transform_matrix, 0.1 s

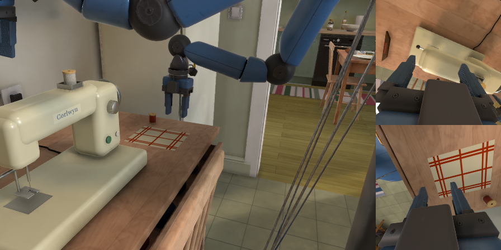R 520 -147 122, 3 3 -100, 100 -7 3, 50. L 718 345 370, 17 3 -98, 20 -98 0, 94. Camera 165 770 470, 30 -88 -37, -94 -33 3
right matrix: 0.074 0.997 0.028 0.520 0.997 -0.074 0.031 -0.147 0.033 0.026 -0.999 0.122; gripper: 0.050
left matrix: 0.965 0.197 0.174 0.718 0.194 -0.980 0.032 0.345 0.177 0.003 -0.984 0.370; gripper: 0.094

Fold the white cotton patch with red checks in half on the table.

right matrix: 0.030 0.999 -0.018 0.512 0.999 -0.030 0.015 -0.163 0.014 -0.018 -1.000 0.080
left matrix: 0.965 0.197 0.174 0.718 0.194 -0.980 0.032 0.345 0.177 0.002 -0.984 0.370
